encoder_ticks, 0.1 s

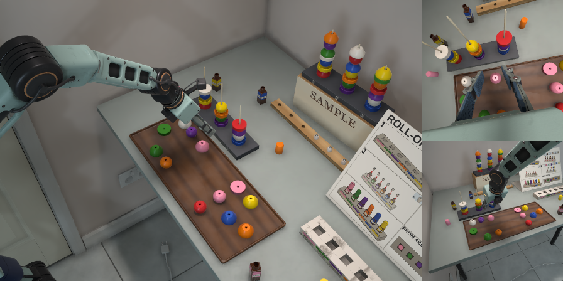R joints 10 49 17 86 -39 20 32, 735 20 107, 50 0 -87, 1 -100 0, 50. Torso joints 374. Camera 197 -749 1091, 39 53 -75, 80 -60 -1
2156,2603,2244,3029,1608,2270,2410,50,374

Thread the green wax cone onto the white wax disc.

2113,2558,2200,3140,1591,2198,2448,50,374
